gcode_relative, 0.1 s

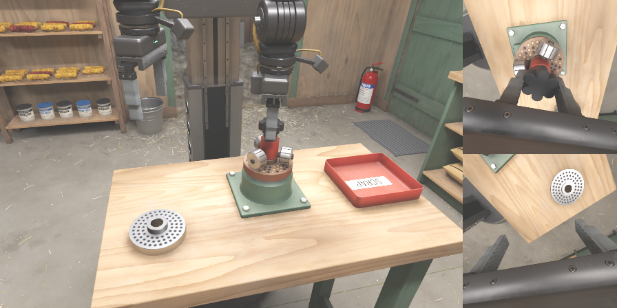R 457 -248 242, 0 0 -100, 90 -43 0, 110. L 486 -11 169, 0 0 -100, 92 -38 0, 47. Base. Camera 1030 -253 462, -82 24 -52, 27 96 1

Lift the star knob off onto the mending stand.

T2 G91 G1 X0.0 Y0.0 Z0.0 A0.0 B0.0 C11.8 S37.6
